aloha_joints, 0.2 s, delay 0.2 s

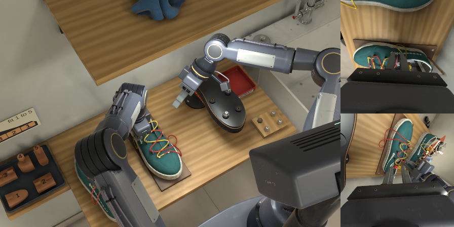R joints 37 55 66 88 -38 63 2, 520 -96 1000, 0 58 -82, -50 71 50, 22. L joints -11 54 13 81 -35 58 -49, 533 49 905, 0 0 -100, 100 0 0, 12. Torso joints 537. Base. Camera -103 317 2135, 45 -28 -85, -52 -86 1
[-0.183, 0.937, 0.225, 1.412, -0.618, 1.015, -0.859, 0.11, 0.648, 0.956, 1.154, 1.537, -0.672, 1.103, 0.031, 0.20, 0.537, 0.000, 0.000, 0.000]

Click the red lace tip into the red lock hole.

[-0.180, 0.936, 0.225, 1.414, -0.618, 1.013, -0.861, 0.00, 0.647, 0.952, 1.146, 1.541, -0.666, 1.093, 0.056, 0.20, 0.537, 0.000, 0.000, 0.000]
